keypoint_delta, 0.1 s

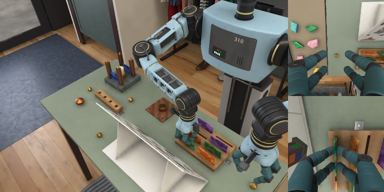R 98 834 633, 0 100 0, 74 0 67, 0, tips 19 -8 130, 19 7 131, -19 7 130, -19 -8 130. L 241 644 369, 0 100 0, -67 0 74, 34, tips 19 25 131, 19 -25 131, -19 -25 131, -19 25 131. Base. Camera 895, -6 67 74, 100 10 0

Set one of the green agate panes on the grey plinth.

R500480500500500500499500500t500515493i500476486m500478488r500523487 L500500500500500500500500500t500500500i500500500m500500500r500501500 B500500500
